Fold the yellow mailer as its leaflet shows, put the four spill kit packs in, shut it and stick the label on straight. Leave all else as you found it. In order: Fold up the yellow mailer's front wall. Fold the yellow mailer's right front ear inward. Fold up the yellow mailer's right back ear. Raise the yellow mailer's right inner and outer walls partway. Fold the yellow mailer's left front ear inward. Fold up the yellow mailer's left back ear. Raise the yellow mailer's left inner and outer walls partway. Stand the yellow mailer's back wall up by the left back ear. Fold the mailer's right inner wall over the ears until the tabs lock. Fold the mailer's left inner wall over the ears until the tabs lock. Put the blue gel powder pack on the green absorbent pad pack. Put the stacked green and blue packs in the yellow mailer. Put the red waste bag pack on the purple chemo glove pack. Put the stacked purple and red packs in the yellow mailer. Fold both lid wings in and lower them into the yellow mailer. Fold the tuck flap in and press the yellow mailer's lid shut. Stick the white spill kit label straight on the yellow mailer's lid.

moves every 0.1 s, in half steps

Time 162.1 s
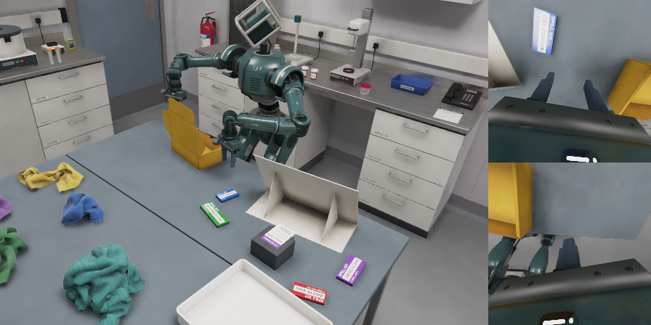C532 R414729734500600500406500535000e414682807 L491737615501600501441500581062e565688624

R471488567500470498500 L502502399
R482494540500480500500 L499510401498502500500
R494500513 L499526407498504500500
L499558435
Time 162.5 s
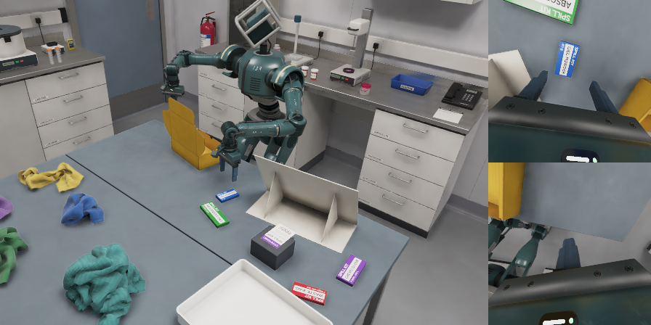C532 R411727741500600500403500523000e417680816 L491739597500600501442499581081e561688624

L500578470
L499556492
L498520500
hold
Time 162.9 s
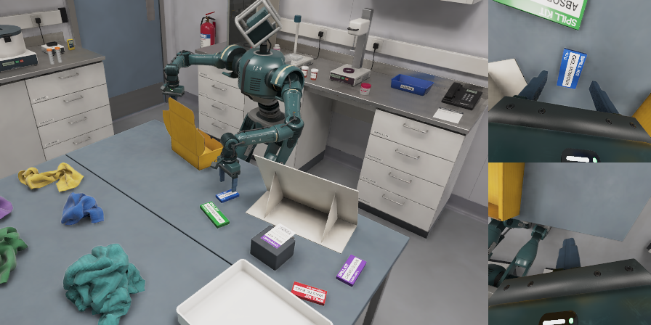C532 R411727741500600500403500524000e416680816 L491750593500600501442500582081e559691625

R500500500
L500502500
hold
L502500500
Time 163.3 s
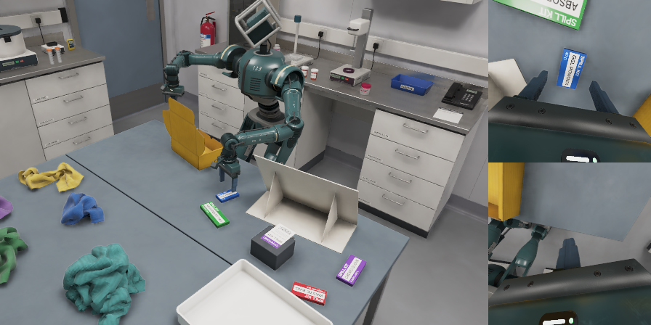C532 R411727741500600500403500524000e416680816 L491750593500600500442500582081e559691625

R502498502 L502498502
hold
hold
hold
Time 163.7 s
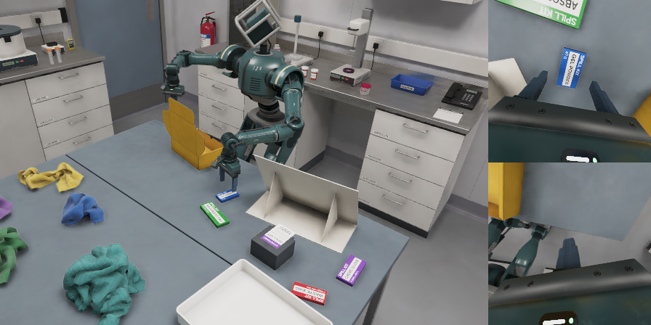C532 R411727742500600500403500524000e417680816 L491750593500600500442500582081e559691625

L500522500500502500497
L500546502
L498556502498502500500
L498552502498502500497
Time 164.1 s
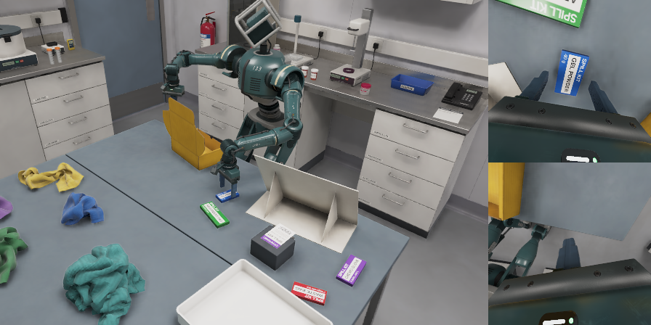C532 R411727741500600500403500524000e417680816 L491758593500600500443500582078e558694626

L500540502
L502528500500500500497e498504502
L500514500
L498502500500500502497
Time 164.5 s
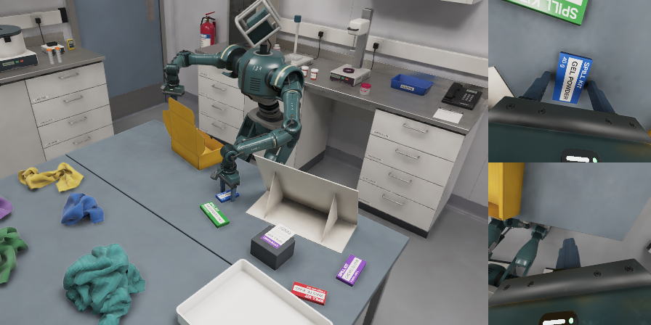C532 R411727742500600500403500524000e417680816 L491764594500600500444500583069e558696626

hold
L500500500500500500497
hold
L500500500500500500497
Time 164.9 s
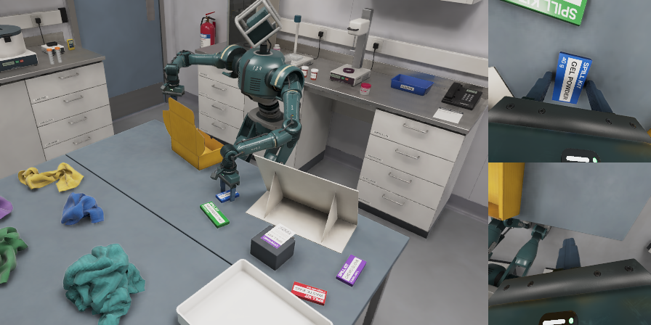C532 R411727742500600500403500524000e417680816 L491764594500600500444500583063e558696626

hold
L500500500500500500497
hold
L500500500500500500497
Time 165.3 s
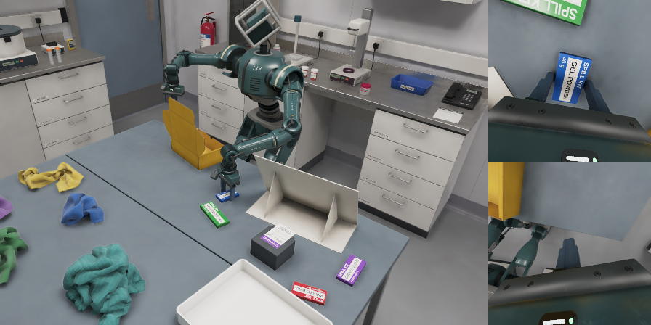C532 R411727742500600500403500524000e417680816 L491764594500600500444500583057e558696626

hold
L500500500500500500497
hold
L500500500500500500497
